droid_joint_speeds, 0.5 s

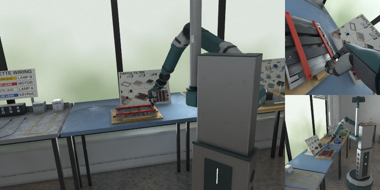R joints -81 53 94 -5 0, 140 626 83, 0 0 -100, 15 99 0, 12, tips 15 29 124, 15 67 125, 7 44 63. Torso joints 769. Base. Camera -1007 -352 573, 70 66 -27, 67 -74 -6

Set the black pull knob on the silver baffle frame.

[0.00, 0.05, -0.02, -0.03, 0.00, 1.00, 0.000, 0.000, 0.000, 0.000, 0.000, 0.000, 0.000, 0.000, 0.000, 0.000, 0.000, 0.000, 0.000]
